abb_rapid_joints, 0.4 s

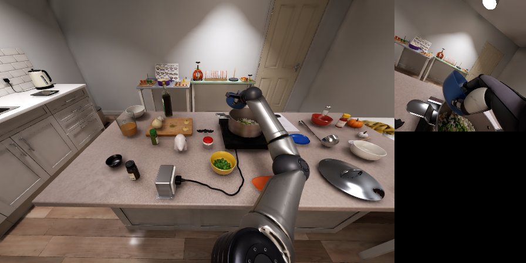R joints 109 100 102 71 -126 -57 45, 374 -730 1172, 49 -23 -84, 26 -88 39, 0, tips 12 34 103, 17 45 105, 3 41 105, -10 43 102. Torso joints 777. Base. Head -51 35. Camera 105 -72 1467, 51 -63 -58, -78 -63 0
MoveAbsJ [109.1,99.8,102.2,70.6,-125.7,-56.8,45.1], vmax, fine, tool0;
g_MoveTo 0.0;
Set_thumb [12.4,33.6,103.5];
Set_index [17.4,44.5,104.6];
Set_middle [2.9,40.9,105.1];
Set_ring [-9.8,43.1,102.2];
Set_torso [777.2];
Set_base [0.0,0.0,0.0];
Set_head [-51.3,35.4];

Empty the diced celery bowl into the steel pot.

MoveAbsJ [109.3,102.5,100.9,76.4,-120.9,-54.1,41.0], vmax, fine, tool0;
Set_thumb [12.7,69.5,80.1];
Set_index [15.4,18.8,88.1];
Set_middle [5.0,27.9,96.9];
Set_ring [-9.6,40.7,101.1];
Set_base [0.0,-0.1,0.0];
